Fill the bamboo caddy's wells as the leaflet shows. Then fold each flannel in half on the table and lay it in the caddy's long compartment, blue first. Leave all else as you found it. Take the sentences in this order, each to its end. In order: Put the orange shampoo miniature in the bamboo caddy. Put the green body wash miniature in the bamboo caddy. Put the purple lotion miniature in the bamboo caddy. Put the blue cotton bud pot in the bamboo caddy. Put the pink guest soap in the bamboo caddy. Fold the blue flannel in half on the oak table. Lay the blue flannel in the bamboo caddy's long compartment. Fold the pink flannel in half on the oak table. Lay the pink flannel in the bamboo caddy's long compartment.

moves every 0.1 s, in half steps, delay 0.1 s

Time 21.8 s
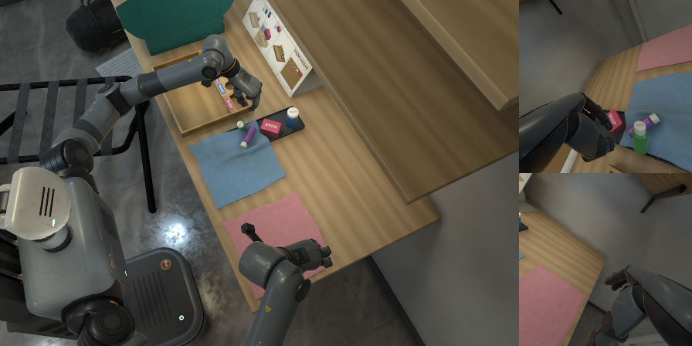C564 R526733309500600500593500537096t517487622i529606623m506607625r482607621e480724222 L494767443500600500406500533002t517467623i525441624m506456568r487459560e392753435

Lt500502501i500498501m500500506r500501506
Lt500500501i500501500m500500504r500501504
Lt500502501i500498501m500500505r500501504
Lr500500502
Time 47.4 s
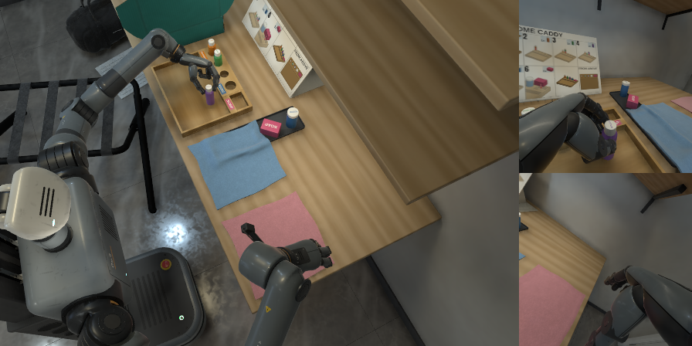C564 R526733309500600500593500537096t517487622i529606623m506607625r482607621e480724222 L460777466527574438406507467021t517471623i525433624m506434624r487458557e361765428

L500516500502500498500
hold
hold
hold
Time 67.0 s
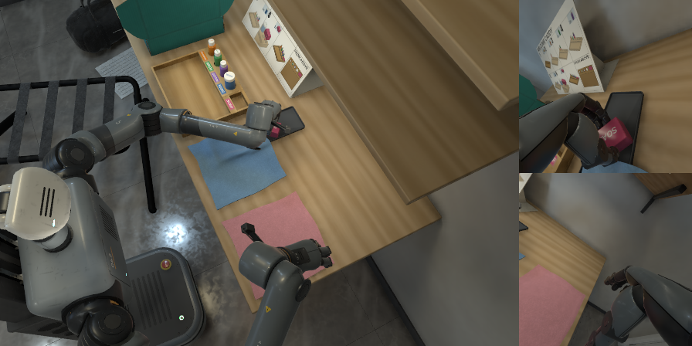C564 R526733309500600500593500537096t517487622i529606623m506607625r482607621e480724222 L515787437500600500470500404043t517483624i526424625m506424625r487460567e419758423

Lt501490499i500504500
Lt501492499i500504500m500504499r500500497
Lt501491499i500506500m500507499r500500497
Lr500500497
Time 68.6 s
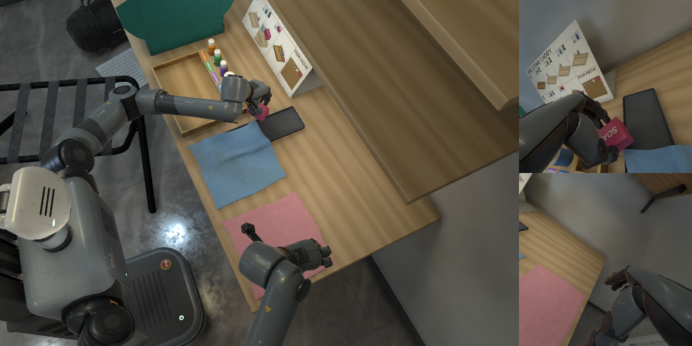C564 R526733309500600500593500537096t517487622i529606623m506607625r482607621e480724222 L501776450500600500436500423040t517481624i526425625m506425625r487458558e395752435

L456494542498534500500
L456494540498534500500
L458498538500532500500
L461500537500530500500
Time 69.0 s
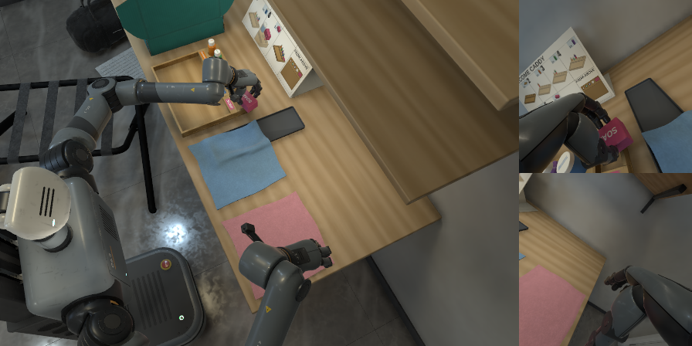C564 R526733309500600500593500537096t517487622i529606623m506607625r482607621e480724222 L492775458500600500418500443040t517481624i526425625m506425625r487458558e382748438

L469508529500524500500
L478514520500516500500
L489510509500508500500
hold
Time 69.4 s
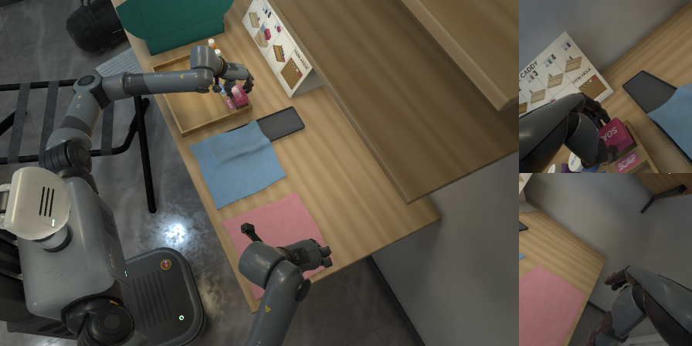C564 R526733309500600500593500537096t517487622i529606623m506607625r482607621e480724222 L486777463500600500410500457040t517481624i526425625m506425625r487458558e376747438

hold
hold
hold
L500500498504500496500
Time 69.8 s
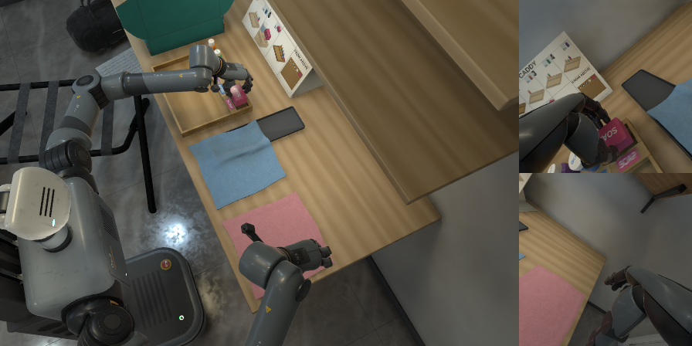C564 R526733309500600500593500537096t517487622i529606623m506607625r482607621e480724222 L486777463500600500410500457040t517481624i526425625m506425625r487458558e376747438

L500500496510500495500
L498500496517500493500e482496500
L499502494519500492500
L499502494517500493500
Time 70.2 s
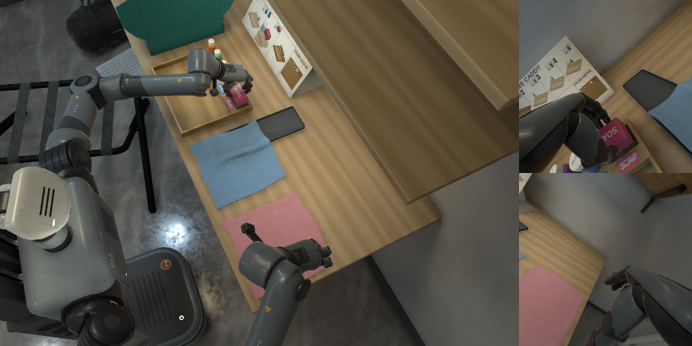C564 R526733309500600500593500537096t517487622i529606623m506607625r482607621e480724222 L486777463504600509410507458040t517481624i526425625m506425625r487458558e373747438

L500502496512500495500
L500510498
L498516498502500498500
L497512494
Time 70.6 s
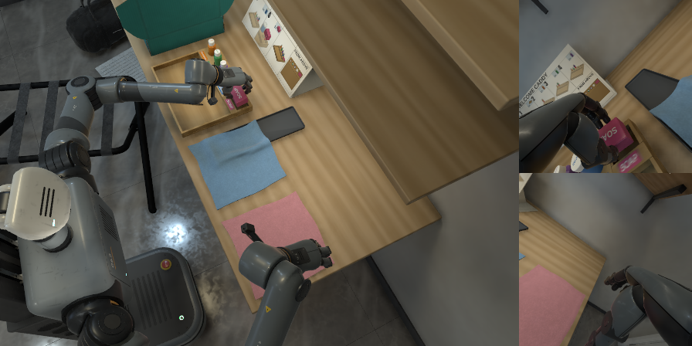C564 R526733309500600500593500537096t517487622i529606623m506607625r482607621e480724222 L486779462507598516410513458040t517481624i526425625m506425625r487458558e371748437

L497506490
L499502494496500504500
L502504502490500505500
L503506508483500507500
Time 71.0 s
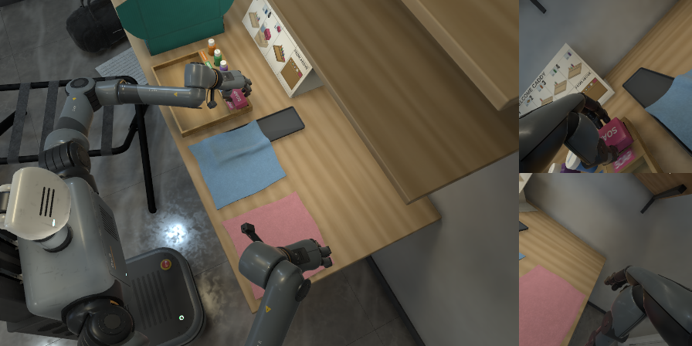C564 R526733309500600500593500537096t517487622i529606623m506607625r482607621e480724222 L485780461506599515410512458034t517477623i526427625m506427624r487458558e372749437

L503510510481500508500t500504501i500499500m500498501r500502508
L505508508483500507500
L504506504488500505500
L500502502494500503500r500500503
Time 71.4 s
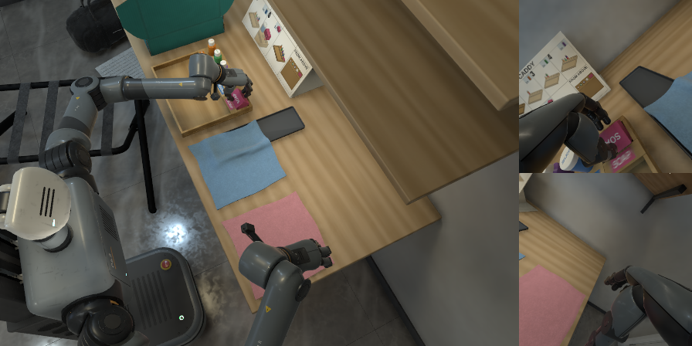C564 R526733309500600500593500537096t517487622i529606623m506607625r482607621e480724222 L486782463501600502410502457036t517479624i526427625m506427625r487460565e376748438

L500500500
hold
L500494500t500503500i500497500m500497500
L500474500t500508500i501492500m500492500
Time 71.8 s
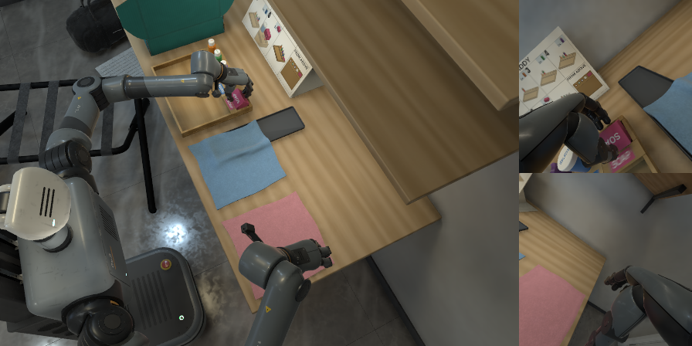C564 R526733309500600500593500537096t517487622i529606623m506607625r482607621e480724222 L486782463500600500410500457037t517480624i526426625m506426625r487460566e376748438

L498456500502504500500t500514500i501487500m500487500
L498462500506516499500t500515500i501486500m500485500
L498476498508528495500i501490500
L498492498510534495500
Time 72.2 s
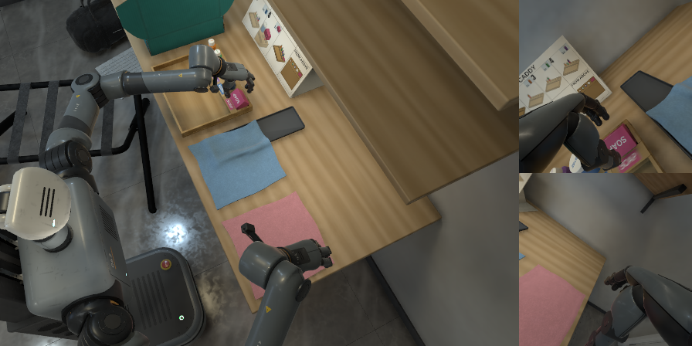C564 R526733308500600500593500537096t517487622i529606623m506607625r482607621e480724222 L486775463501600503406502465066t517494624i527412625m506411625r487460566e375745439

L496496498512534495500
L496498498512534497500
L498498496510536497500
L496498496510536495500
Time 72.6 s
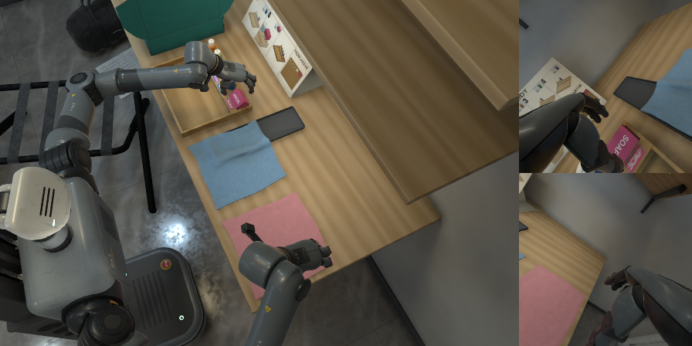C564 R526733309500600500593500537096t517487622i529606623m506607625r482607621e480724222 L486774462506599511401507491073t517498624i528409625m506408625r487460566e372744439

L496498498512534495500
L496498498512534495500
L496498498510536495500
L496498498510534497500
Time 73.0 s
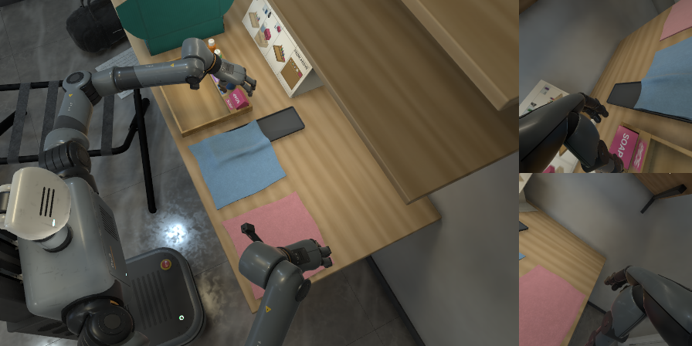C564 R526733309500600500593500537096t517487622i529606623m506607625r482607621e480724222 L485774462513598518402510519073t517498624i528409625m506408625r487460566e370744439

L498500498512534497500
L498498496512534495500
L496498496510536495500
L496500498510536497500
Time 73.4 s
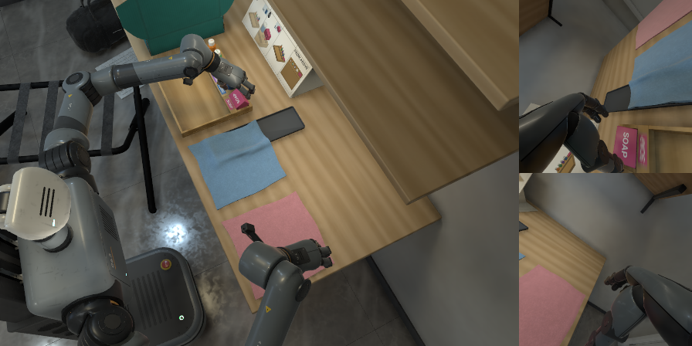C564 R526733309500600500593500537096t517487622i529606623m506607625r482607621e480724222 L485773461521595522411510544073t517498624i528409625m506408625r487460566e371744438

L496498498512536497500
L496500498512534497500
L496500498510534495500
L498500500510534495500
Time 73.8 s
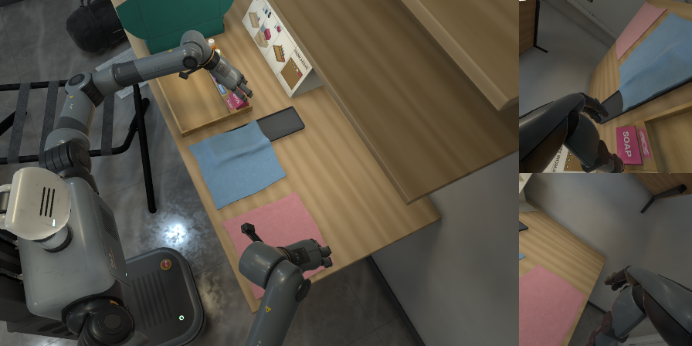C564 R526733309500600500593500537096t517487622i529606623m506607625r482607621e480724222 L484773461530593523426507567073t517498624i528409625m506408625r487460566e373746438

L498500500512534497500
L496506502512534497500
L496508504510532497500
L495506506508526497500
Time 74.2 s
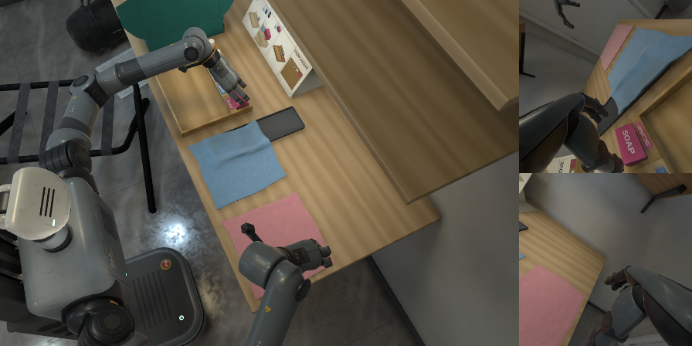C564 R526733309500600500593500537096t517487622i529606623m506607625r482607621e480724222 L484774461539589522447502584073t517498624i528409625m506408625r487460566e377747438

L498504504504518498500
L500502502502510498500
L500500500
hold
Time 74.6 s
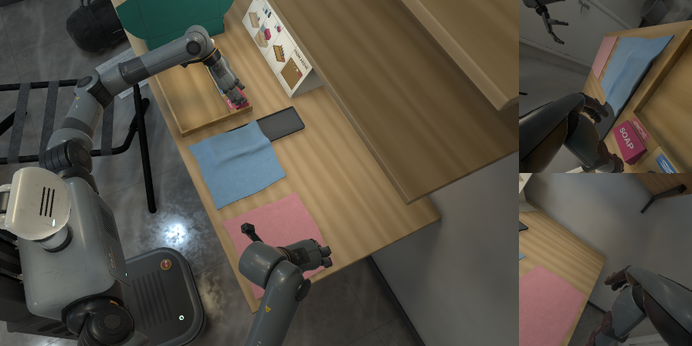C564 R526733309500600500593500537096t517487622i529606623m506607625r482607621e480724222 L484774462543588520457500590073t517498624i528409625m506408625r487460566e378748438

hold
L496512504
L493526507
L495532508
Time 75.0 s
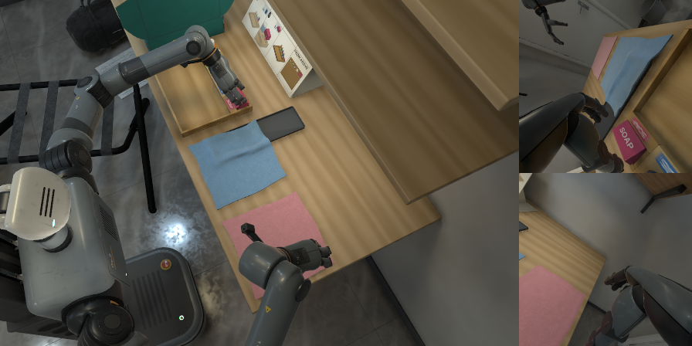C564 R526733308500600500593500537096t517487622i529606623m506607625r482607621e480724222 L483776462543588520457500590073t517498624i528409625m506408625r487460566e378749438

L502530504
L506530503
L506526503
L502516500
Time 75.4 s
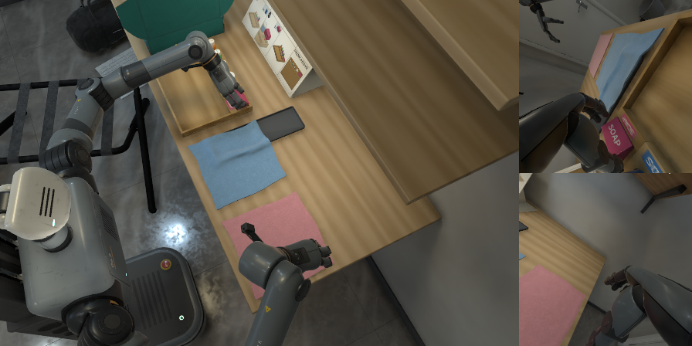C564 R526733309500600500593500537096t517487622i529606623m506607625r482607621e480724222 L484783463543588520457501590073t517498624i528409625m506408625r487460566e379751437

hold
L500500500
hold
Lt500498500i500503500m500502500
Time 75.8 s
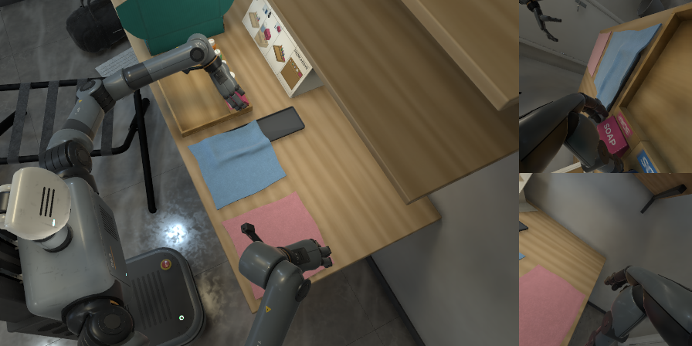C564 R526733309500600500593500537096t517487622i529606623m506607625r482607621e480724222 L484784464543588520457500590073t517498624i528409625m506408625r487460566e379751437

Lt500496500i500505500m500505500
hold
Lt500496500i500505500m500505500
Lt500496500i500505500m500505500
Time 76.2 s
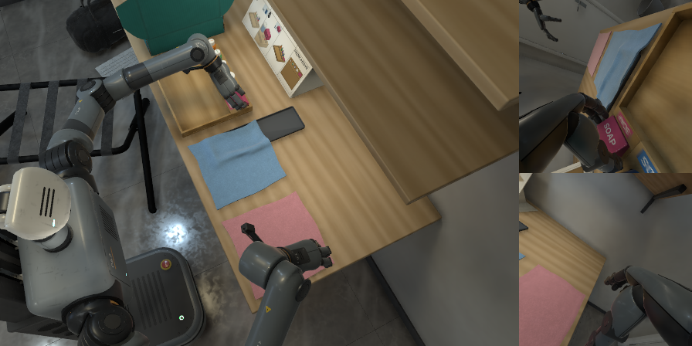C564 R526733309500600500593500537096t517487622i529606623m506607625r482607621e480724222 L484784464543588520457500590065t517494624i527413625m506413625r487460566e379751437

hold
Lt500501500i500501500m500500499
Lt500495500i500502500m500502499r500500499
Lt501490500i500505500m500505499r500500497
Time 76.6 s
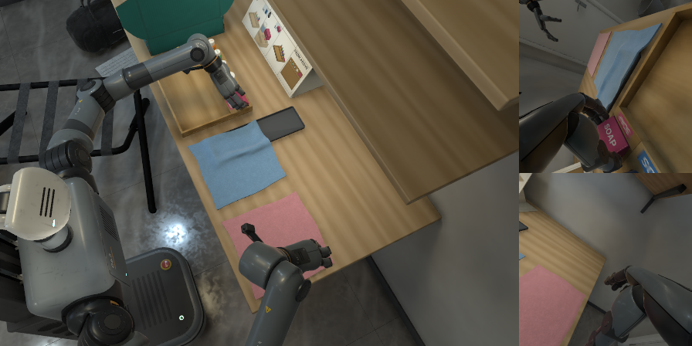C564 R526733308500600500593500537096t517487622i529606623m506607625r482607621e480724222 L484784463543588520457500590062t517493624i527415625m506415624r487460566e379751437

Lt501486499i500507500m500507499
Lt501488499r500500497
Lt500487499i499508500m500508499r500500497
Lr500500497
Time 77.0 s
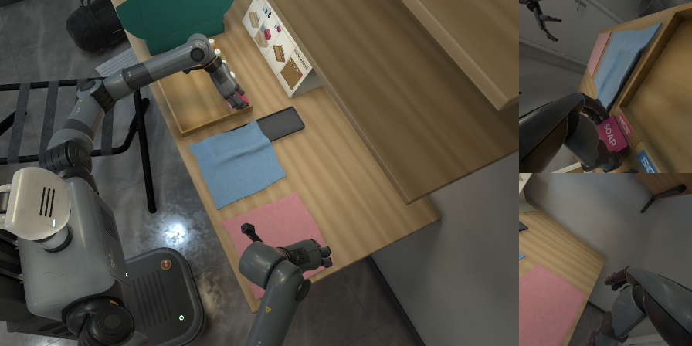C564 R526733309500600500593500537096t517487622i529606623m506607625r482607621e480724222 L484784463543588520457500590059t517491624i527415625m506415624r487460563e379751437

Lr500500497
Lr500500497
hold
hold
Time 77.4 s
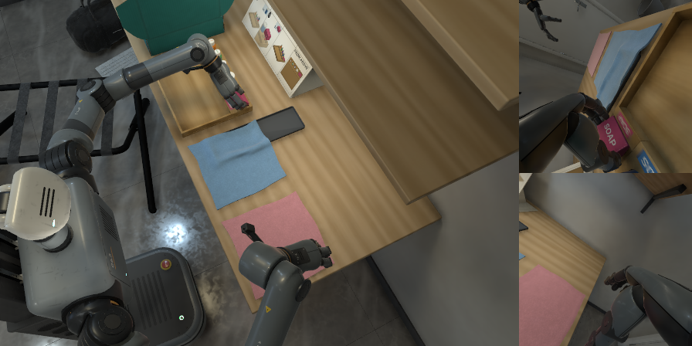C564 R526733309500600500593500537096t517487622i529606623m506607625r482607621e480724222 L484784463543588520457501590059t516491624i527416625m506415624r487460559e379751437

L500494500500500504500m500507499r500499498
L500490500497500508500
L500490500495500512500
L502492500493500513500t501488499r500498499
